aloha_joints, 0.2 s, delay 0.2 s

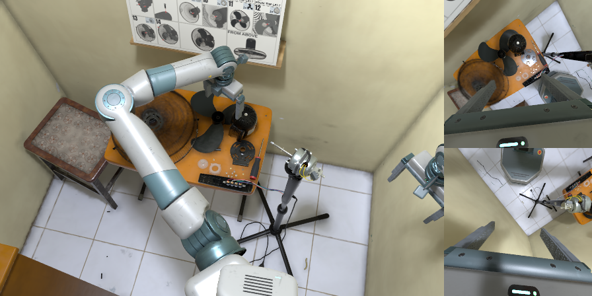R joints 120 8 -95 76 -61 97 -111, 599 35 1200, 0 0 -100, 0 100 0, 128. L joints 31 109 -31 109 -78 85 -154, 379 652 1034, 1 5 -100, 31 -95 -5, 128. Torso joints 681. Base. Camera 4 -18 2259, 21 39 -90, 85 -52 -3
[0.533, 1.898, -0.548, 1.894, -1.358, 1.486, -2.683, 1.00, 2.091, 0.144, -1.650, 1.333, -1.071, 1.688, -1.943, 1.00, 0.681, 0.000, 0.000, 0.000]

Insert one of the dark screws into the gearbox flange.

[0.536, 1.902, -0.551, 1.898, -1.357, 1.484, -2.681, 1.00, 2.093, 0.148, -1.648, 1.339, -1.070, 1.686, -1.940, 1.00, 0.681, 0.016, 0.010, -0.002]
